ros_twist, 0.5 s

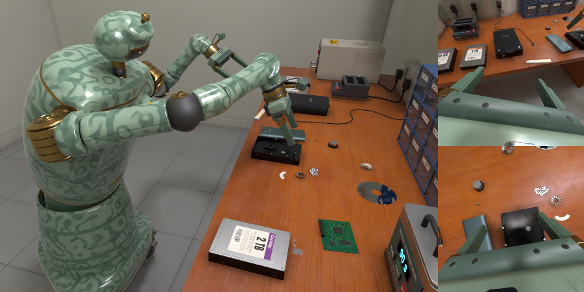R 738 97 69, 47 0 -88, 0 -100 0, 110. L 479 505 121, 86 -16 -49, -30 -92 -24, 110. Camera 747 -783 501, -23 84 -49, 96 26 1

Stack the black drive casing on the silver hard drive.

right_twist: {linear: {x: -0.074, y: -0.030, z: 0.003}, angular: {x: 0.01, y: 0.15, z: -0.05}}
right_gripper: {position: 0.110}
left_twist: {linear: {x: 0.000, y: 0.000, z: 0.000}, angular: {x: 0.00, y: 0.00, z: 0.00}}
left_gripper: {position: 0.110}
